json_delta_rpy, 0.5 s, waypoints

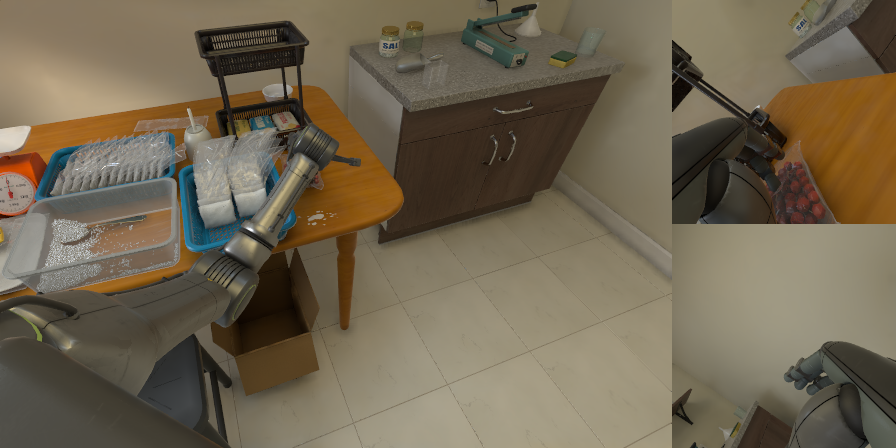R 664 -513 169, 81 58 5, 58 -81 4, 114, tips 18 -13 147, 25 124 148, 5 125 149, -15 125 145, -33 123 122. L 814 433 43, 14 31 -94, -87 -41 -27, 64, tips 18 -20 148, 25 -121 149, 5 -83 150, -15 -79 145, -33 -82 130. Camera 129 33 622, 64 30 -71, 42 -91 0

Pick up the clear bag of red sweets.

{"right": {"position": {"x": 0.1, "y": 0.2, "z": 0.1}, "rotation": {"roll": -0.1, "pitch": -0.1, "yaw": 0.0}}, "left": {"position": {"x": -0.1, "y": -0.1, "z": -0.6}, "rotation": {"roll": -0.1, "pitch": 0.1, "yaw": 0.0}, "grip": 0.38, "thumb": {"thumb_x": 0.1, "thumb_y": -7.7, "thumb_z": -0.3}, "index": {"index_x": 0.0, "index_y": -1.5, "index_z": 0.2}, "middle": {"middle_x": -0.1, "middle_y": 9.7, "middle_z": -0.8}, "ring": {"ring_x": -0.1, "ring_y": 9.3, "ring_z": 0.1}, "little": {"little_x": -0.1, "little_y": 10.8, "little_z": 0.0}}}
